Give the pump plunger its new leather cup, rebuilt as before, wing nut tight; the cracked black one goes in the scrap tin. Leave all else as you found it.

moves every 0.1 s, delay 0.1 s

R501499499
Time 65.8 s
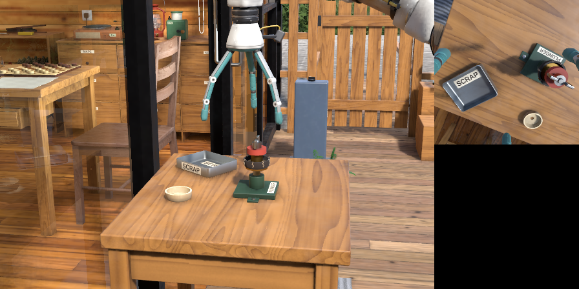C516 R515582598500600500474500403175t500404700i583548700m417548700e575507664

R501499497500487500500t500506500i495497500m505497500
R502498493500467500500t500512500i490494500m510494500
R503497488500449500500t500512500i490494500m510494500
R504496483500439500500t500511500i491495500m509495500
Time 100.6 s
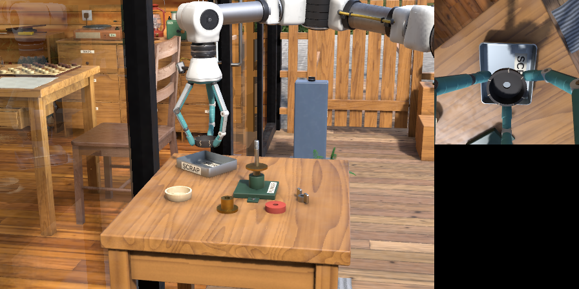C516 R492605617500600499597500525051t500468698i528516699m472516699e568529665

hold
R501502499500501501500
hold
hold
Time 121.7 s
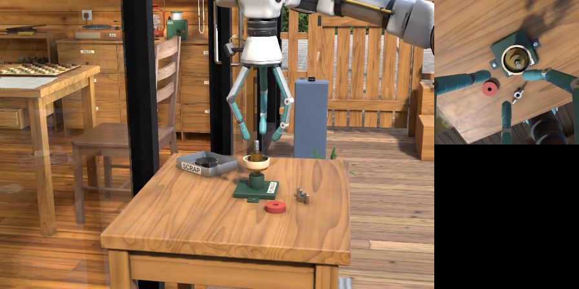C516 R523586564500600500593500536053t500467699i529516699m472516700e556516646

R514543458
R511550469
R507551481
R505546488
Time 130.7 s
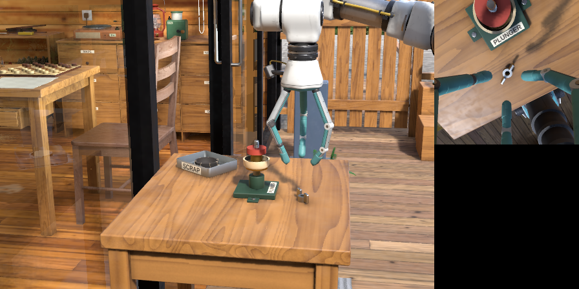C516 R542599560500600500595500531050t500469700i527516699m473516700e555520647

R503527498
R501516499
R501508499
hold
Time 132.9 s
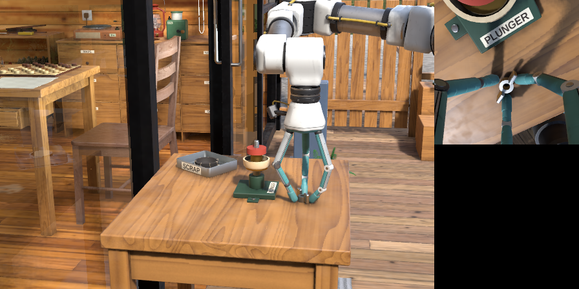C516 R543618559500600500595500531024t500482699i517510699m484510699e552530646

Rt500505500i496498500m504497500
Rt500501500i496497500m504497500
Rt500499500i496497500m499500500
Ri499499500
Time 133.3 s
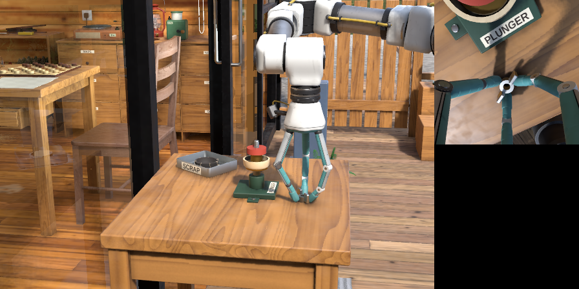C516 R543618559500600500595500531018t500484700i513508700m487508700e552530646

Rt500507498i496497498m506497498
Rt500512496i491494496m512493496
Rt500508498i492495497m509494497
R500492499t500508498i491494496m509493497
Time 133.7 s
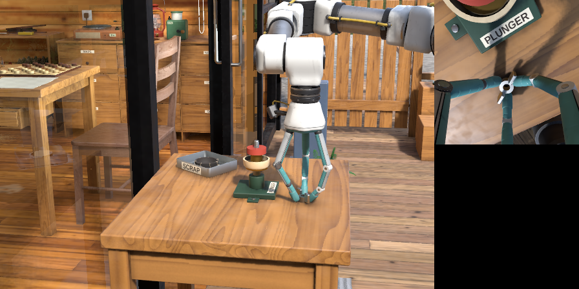C516 R543618559500600500595500531016t500485699i512508699m488508699e552530646

R500483499i490494496m510492496
R500468499t500509497
R499456499500499500500
R496446502
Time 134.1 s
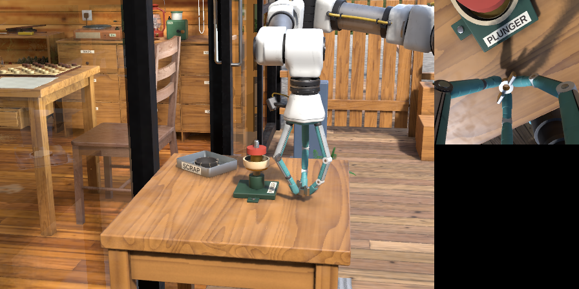C516 R543612559500600499595500531016t500485699i512507699m488508699e553528646

R491442505500498500500
R482443511
R474448516t500510497i488493496m513491495e514479512
R464459521501498500500t500511496i487492495m514490494e513485513
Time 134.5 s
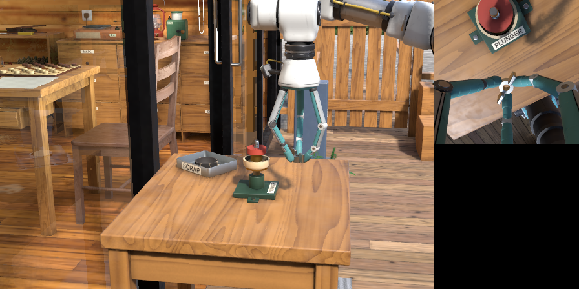C516 R539595562500600499594500533016t500485699i512507699m488508699e556520648

R458472525e511492512
R458485525500498500500e508499510
R462494523i487493495e506505510
R472501518500498500500t500509497i489494496m512491495
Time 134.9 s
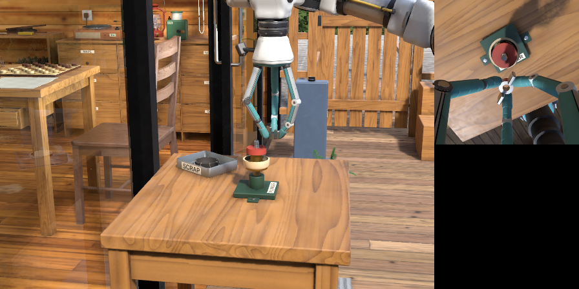C516 R527586570500600500594500535015t500486699i511507699m488508699e559516652

R481505512t500508498i491496497m510492496
R489505506
hold
R499500500501500501500
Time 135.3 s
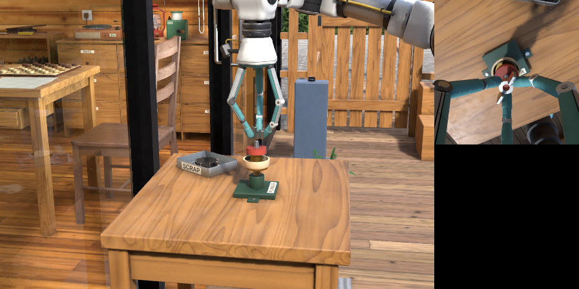C516 R520588574501600499593500536016t500485699i511508699m487508699e560518653

hold
hold
Ri491494496m512492495
Rt500509497i490494496
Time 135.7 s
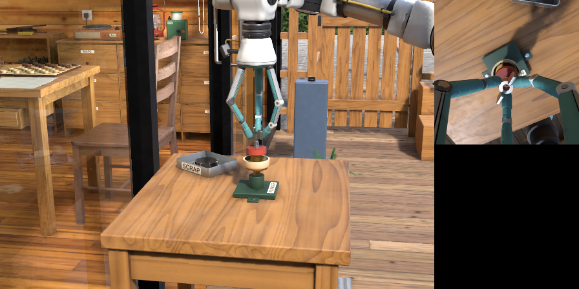C516 R520588574500600500593500536016t500485699i511508699m487508699e560518653

R501500499
R501501499m512492495
R501503499
R500504499
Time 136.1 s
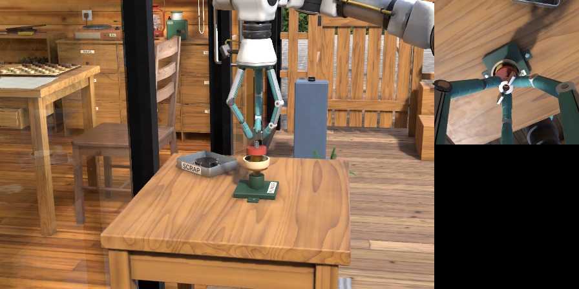C516 R520588574500600500593500536015t500485699i511507699m488508699e560518653

R500505499
R501505499
hold
hold
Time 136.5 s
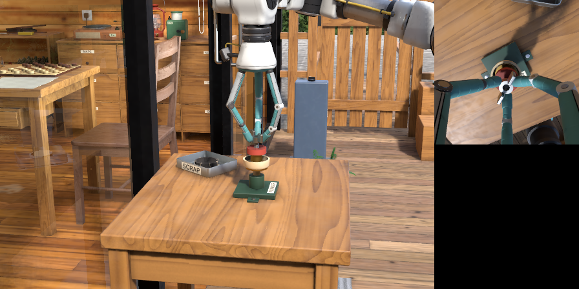C516 R520590574500600500593500536015t500485699i511507699m488508699e560519653

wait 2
R500501498
R500502498
R501503498i489496497m512491495
R501503499500501500500
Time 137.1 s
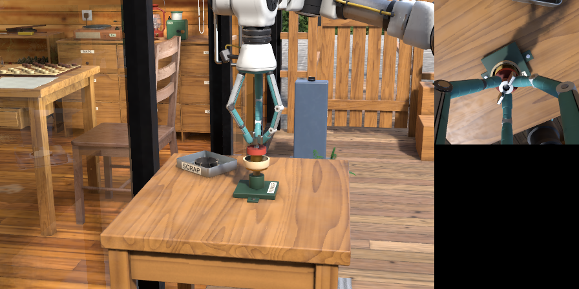C516 R520591574500600500593500536015t500485699i511507699m488508699e560519653

R501502499500508500500
R501500499500517500500i488495496m513490495
R501500499500535500500t500510497i487494495m514489494
R501500499500552500500t500511497m514488494e503492501
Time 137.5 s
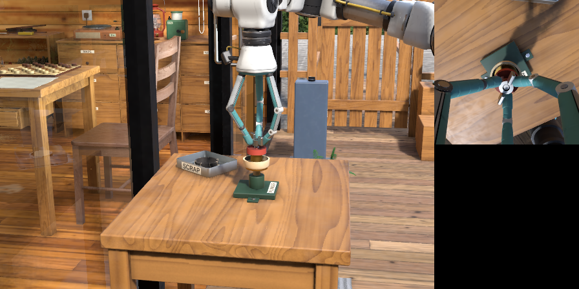C516 R520592574500600500596500529015t500486699i511507699m488509699e560519654

R501500498500564500500i486495495
R501500498500570500500
R501500498500572500500
R501500498500573500500
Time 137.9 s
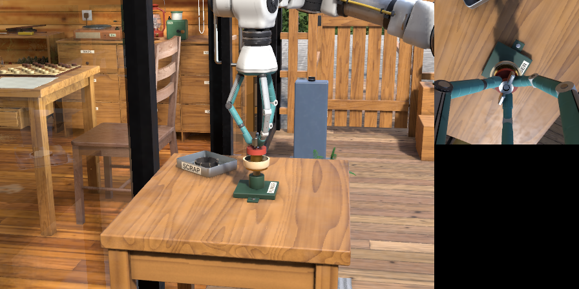C516 R520592574500600500595500468015t500486699i511507699m488509699e560517653

R502500498500573500500
R501500498500569500500
R501500498500551500500e502492499
Ri486496496m514487494
